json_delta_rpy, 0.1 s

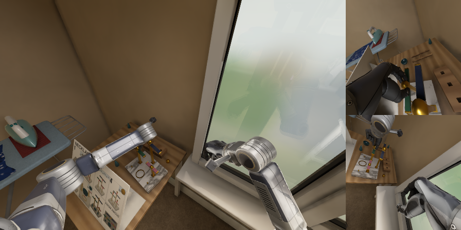R 424 -121 1053, 0 0 -100, 91 42 0, 11, tips 15 29 124, 15 65 125, 6 43 74, -10 40 66, -22 39 60. L 563 241 932, 12 -3 -99, -29 -96 0, 19, tips 17 -31 124, 23 -64 125, 6 -65 125, -10 -40 60, -21 -40 55. Base. Head 4 39. Camera 120 6 1543, 77 6 -64, 7 -100 0

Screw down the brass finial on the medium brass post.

{"left": {"position": {"x": 0.3, "y": 0.4, "z": -0.7}, "rotation": {"roll": -0.1, "pitch": -0.2, "yaw": -11.7}, "grip": 0.04, "thumb": {"thumb_x": 0.3, "thumb_y": -1.9, "thumb_z": -0.8}, "index": {"index_x": -0.1, "index_y": 1.1, "index_z": -0.9}, "middle": {"middle_x": 0.2, "middle_y": 1.3, "middle_z": 0.2}, "little": {"little_x": -0.3, "little_y": -1.0, "little_z": -1.3}}}
